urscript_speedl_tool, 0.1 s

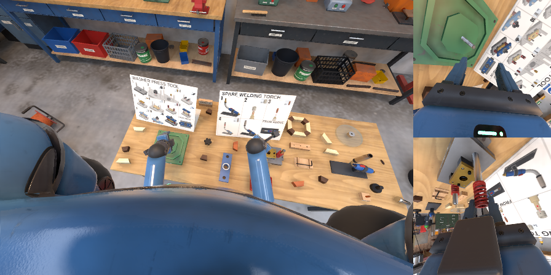R 313 768 337, 48 77 42, -65 0 76, 29. L -213 786 371, -2 77 64, -19 -63 75, 65. Base. Camera 923, 0 90 44, 100 0 0

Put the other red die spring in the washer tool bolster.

speedl(in_tool([0.012, 0.001, 0.016, 0.00, 0.00, 0.00]), a=5) # right
rq_move(255) # right
speedl(in_tool([0.000, 0.000, 0.000, 0.00, 0.00, 0.00]), a=5) # left
rq_move(79) # left
set_base([0.000, 0.000, 0.00])
